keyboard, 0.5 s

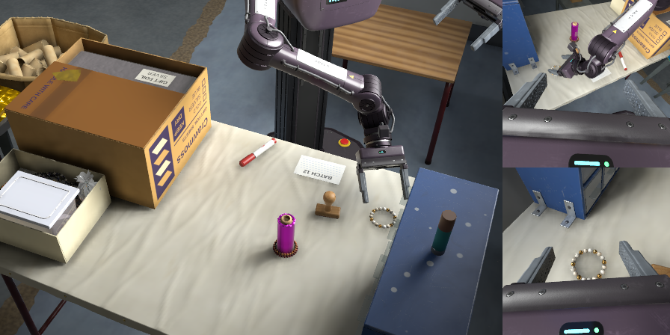R 318 1136 1036, 9 55 -83, -99 -1 -12, 92. L 477 820 1273, -71 54 -44, -56 -6 82, 110. Camera 1958, -1 71 71, 100 1 0

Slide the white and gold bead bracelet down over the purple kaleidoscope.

R> f2
